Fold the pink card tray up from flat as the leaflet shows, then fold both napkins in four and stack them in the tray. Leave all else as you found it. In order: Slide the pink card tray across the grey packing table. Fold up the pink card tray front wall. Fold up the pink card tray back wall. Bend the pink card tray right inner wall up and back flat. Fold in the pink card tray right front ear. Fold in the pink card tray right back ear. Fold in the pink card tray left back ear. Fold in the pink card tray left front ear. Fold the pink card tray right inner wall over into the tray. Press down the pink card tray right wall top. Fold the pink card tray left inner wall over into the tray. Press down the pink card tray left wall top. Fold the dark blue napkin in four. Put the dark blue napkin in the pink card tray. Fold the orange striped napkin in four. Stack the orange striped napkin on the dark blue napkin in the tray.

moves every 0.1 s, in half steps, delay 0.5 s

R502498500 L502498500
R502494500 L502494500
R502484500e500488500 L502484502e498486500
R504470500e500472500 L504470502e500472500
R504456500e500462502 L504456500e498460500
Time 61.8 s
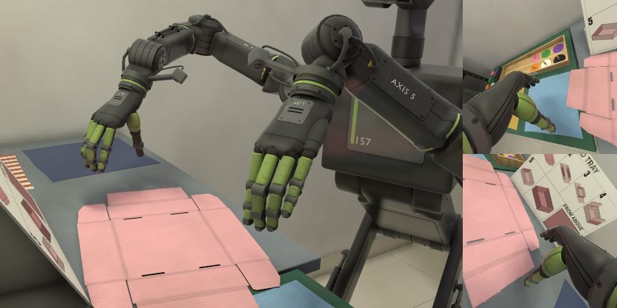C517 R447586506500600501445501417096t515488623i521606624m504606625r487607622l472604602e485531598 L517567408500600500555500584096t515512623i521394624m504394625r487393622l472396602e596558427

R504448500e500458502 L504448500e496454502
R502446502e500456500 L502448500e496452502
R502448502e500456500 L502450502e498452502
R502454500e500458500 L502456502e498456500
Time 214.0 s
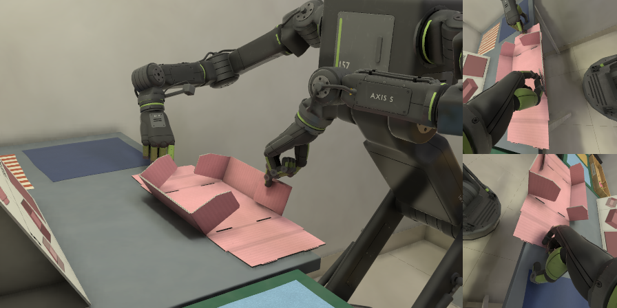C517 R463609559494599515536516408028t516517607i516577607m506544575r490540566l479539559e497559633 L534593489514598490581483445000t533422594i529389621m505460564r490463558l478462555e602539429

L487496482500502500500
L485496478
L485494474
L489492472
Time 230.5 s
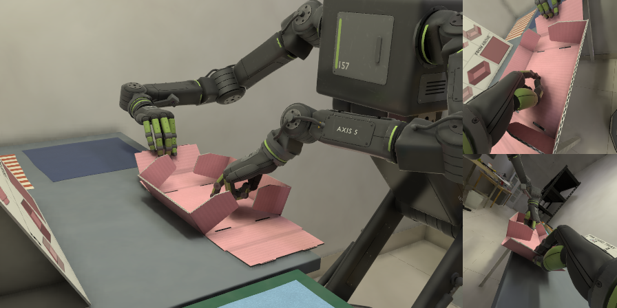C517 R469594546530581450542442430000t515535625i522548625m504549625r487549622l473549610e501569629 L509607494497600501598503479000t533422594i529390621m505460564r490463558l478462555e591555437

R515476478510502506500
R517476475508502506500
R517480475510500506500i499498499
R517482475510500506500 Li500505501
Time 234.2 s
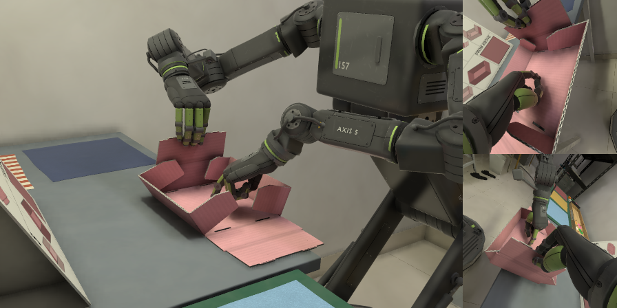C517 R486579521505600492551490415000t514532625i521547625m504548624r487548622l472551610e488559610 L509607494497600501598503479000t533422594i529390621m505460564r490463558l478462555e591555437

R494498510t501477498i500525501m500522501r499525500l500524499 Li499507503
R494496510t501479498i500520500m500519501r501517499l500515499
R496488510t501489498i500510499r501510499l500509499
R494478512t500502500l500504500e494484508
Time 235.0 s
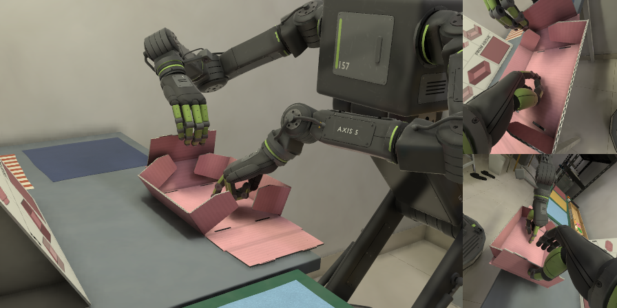C517 R483579525506599491551489414056t515505623i521575626m504575625r487575622l473577609e489559614 L509607494497600501598503479000t533422594i529390622m505460564r490463558l478462555e591555437

R477482539492500494500t500505500
R475486541490500494500
R475488543488500494500
R475490541490500494500
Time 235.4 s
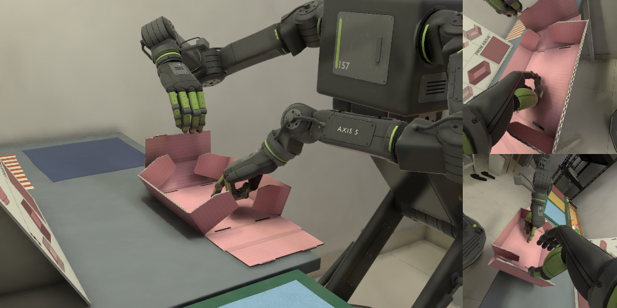C517 R481572528505599490551489414052t515510624i521578625m504578626r487579622l473581609e487555616 L509607494497600501598503479000t533422594i529390622m505460564r490463558l478462555e591554437

R481492533492500494500
R487494522494500496500
R494494512 Li499506501
hold
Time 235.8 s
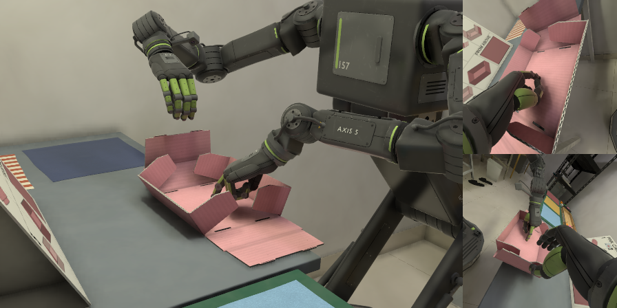C517 R476568536510598483550481415047t515515624i521578625m504578626r487579622l473581610e489554622 L509607494497600501598503479000t533422594i529390622m505460564r490463558l478462555e591554437

hold
Li499508502
Li499507502
Li500506503
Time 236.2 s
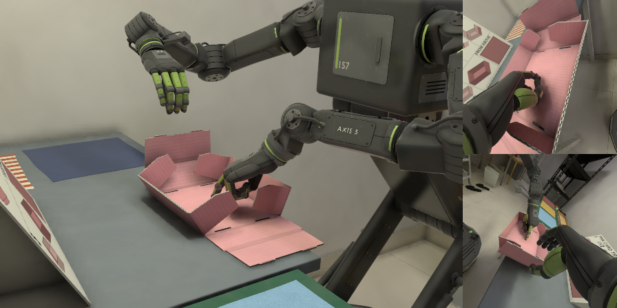C517 R472567543513597478549474417047t515515624i521578625m504578626r487579622l473581610e491553627 L509607494497600501598503479000t533422594i529390622m505460564r490463558l478462555e591554437

hold
R502500498 Li500507503
hold
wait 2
R502502502496500498500 L506504500i499508502
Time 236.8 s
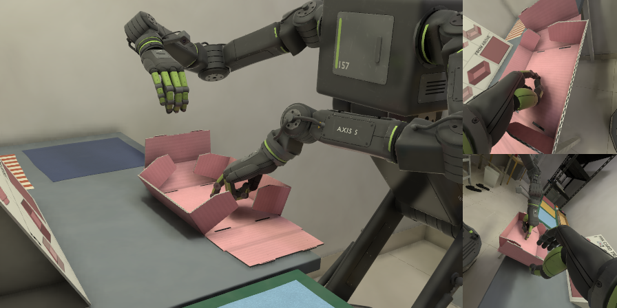C517 R472567543513597478549474417047t515515624i521578625m504578626r487579622l473581610e491553628 L509607494497600501598503479000t533422594i529390621m505460564r490463558l478462555e591554437

R500506504494500496500 L504496500
R498508508492500496500 L502484502
R498512508490500494500 L502470500i499506502e486478494
R498514510488500494500 L502446496498494498500i500499500e488468490
R498514510488500494500 L504430492500488498500i500494499
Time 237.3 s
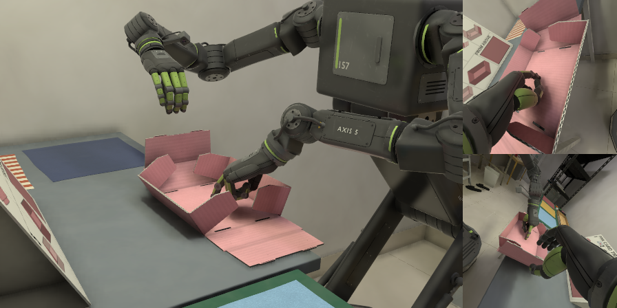C517 R472567542513597478549474417047t515515624i521578625m504578626r487579622l473581610e491553627 L509607494497600501598503479000t533422594i529390621m505460564r490463558l478462555e591554437

R498514508490500494500 L506422490500486500500i501493498
R498516508490500492500 L506424488500486500500
R498516508488500492500 L504440488500482500500
R498516508488500494500e510510508 L502462488500476498500
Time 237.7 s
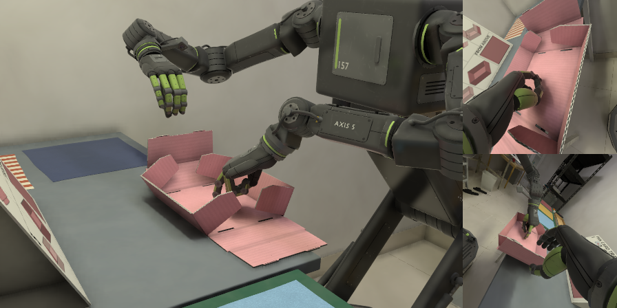C517 R471569543516595472548468418047t515515624i521578625m504578626r487579622l473581610e493555629 L509604494499600500598501479000t533422594i528397623m505460564r490463558l478462555e589552436

R498516508488500494500 L502478486500472498500
R498516508490500494500 L502486484500468498500
R498514508490500494500 L502490484500466498500
R500514508490500494500 L502490486500468498500
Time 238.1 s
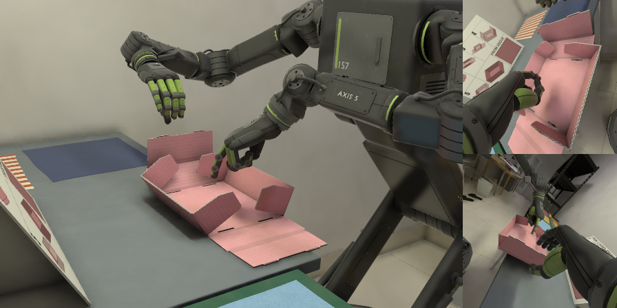C517 R470573545521591464546458422047t515515624i521578625m504578626r487579622l473581610e495558631 L510589492499600500599501489000t533422594i529391622m505460564r490463558l478462555e588545434

R500518506488500492500 L504490486500468498500e484494504
R500520504490500494500 L504492484500468498500
R504524500492500494500 L502492484500468500500
R506526494492500494500 L502490484500468500500
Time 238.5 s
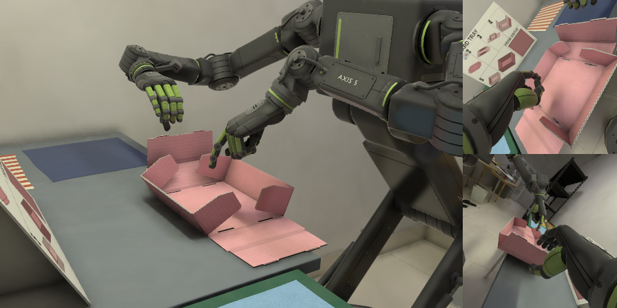C517 R469577547526586456544449426047t515515624i521578625m504578626r487579622l473581610e498561633 L510583489501600500600499509000t533422594i529390621m505460564r490463558l478462555e586543434

R506530492492500496500 L504490484500468498500
R506528494492500496500 L502490484500468498500
R506522496494500496500 L502492488500474498500
R504516498496500498500 L502494492500482498500
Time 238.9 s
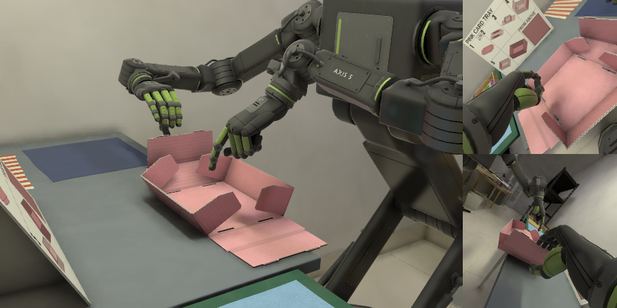C517 R469581548530581449541441431047t515515624i521578625m504578626r487579622l473581610e500565632 L510581486502600501594498534000t533422594i529390621m505460564r490463558l478462555e583543436

R504508498 L502496496500490500500
hold
R502498500500500500500
hold
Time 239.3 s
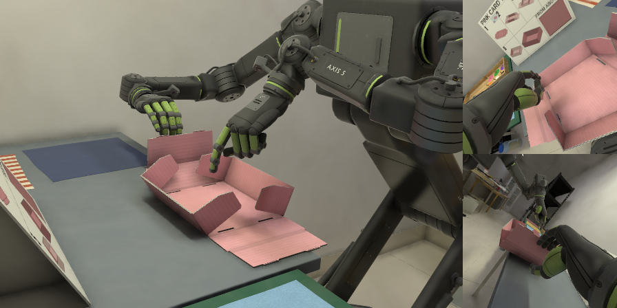C517 R470587547533576444539435435047t515515624i521578625m504578626r487579622l473581610e502569630 L510579482502600502583497556000t533422594i529390621m505460564r490463558l478462555e579543437

hold
hold
L504500498
hold
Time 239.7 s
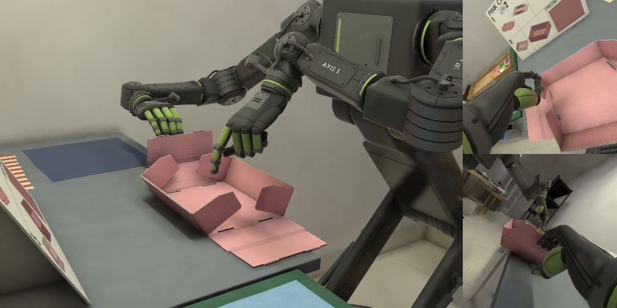C517 R470590546534574442538433436047t515515624i521578625m504578626r487579622l473581610e502570629 L510579481502600502578497563000t533422594i529390621m505460564r490463558l478462555e578543438

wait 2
Lt500502503i499499499m500500501
Lt500519519i498493496m500498514r500500505l500500501
Lt495562532i495486491m499480540r499495531l501503514
Lt487593518i494483488m499440548r497460555l498484543
Lt484589494i495487490m499421529r498422544l493439545
Lt487558481i497493494m500437505r499415513l491415515
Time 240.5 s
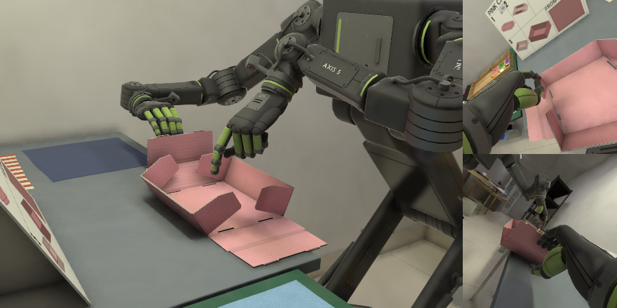C517 R470589546534574442538433436047t515515624i521578625m504578626r487579622l473581610e502570629 L510579481503600502578497563000t533422594i529390621m505460564r490463558l478462555e578543438

Lt494526484m500469494r500447491l495434488
Lt501508493m500485494r500479491l499473483
Lt503503497r500493495l500492492
Ll500496495
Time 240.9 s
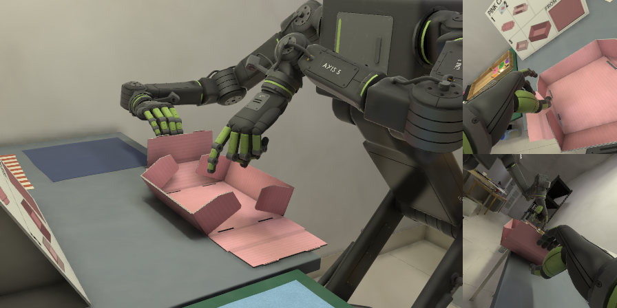C517 R470589546534574442538433436047t515515624i521578625m504578626r487579622l473581610e502570629 L510579481502600502578497563055t528478626i524377613m505439606r489456593l478465575e578543438

Ll499496495
Lt495499499l499496495
L504502498t496499500l499496496
L506508496
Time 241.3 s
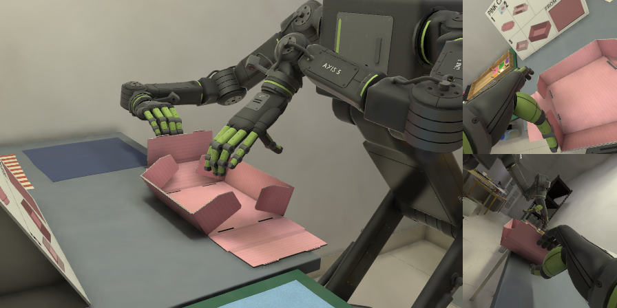C517 R470589546534574442538433436047t515515624i521578625m504578626r487579622l473581610e502570629 L510579481502600502578497563096t517536607i521370607m504374611r488373607l470381590e578543438

L506516494500498500500
L508522490l500499499
L510526488500498500500
L510528488500496500500e514506496
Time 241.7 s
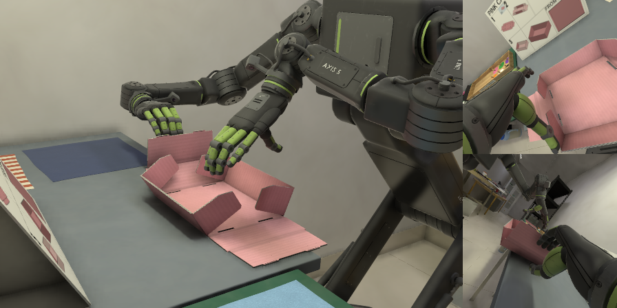C517 R470589546534574442538433436047t515515624i521578625m504578626r487579622l473581610e502570629 L510579481502600502578497563096t518537606i521370607m504370608r488369604l470378587e578543438

L508524490
L506518492
L504512494
hold
